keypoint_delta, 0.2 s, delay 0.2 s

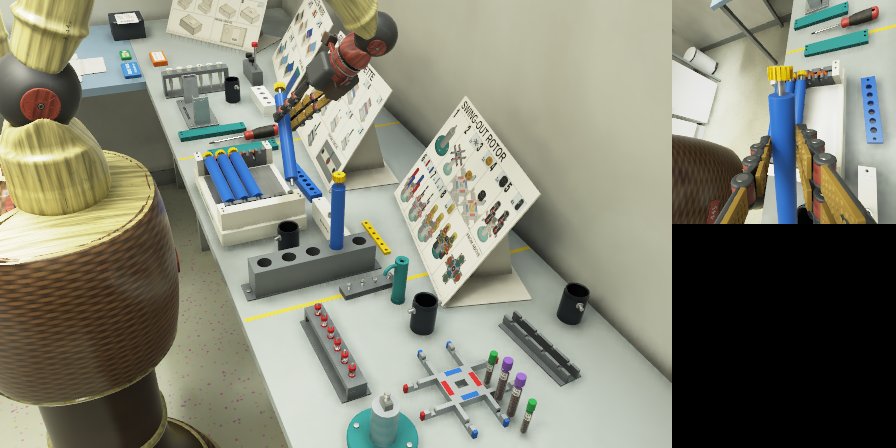R -87 615 1238, -62 74 24, 74 46 48, 26. Base. Camera 886, 2 59 81, 100 -3 0

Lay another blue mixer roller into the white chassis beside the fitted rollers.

R446558629507500406488505387 B500500500
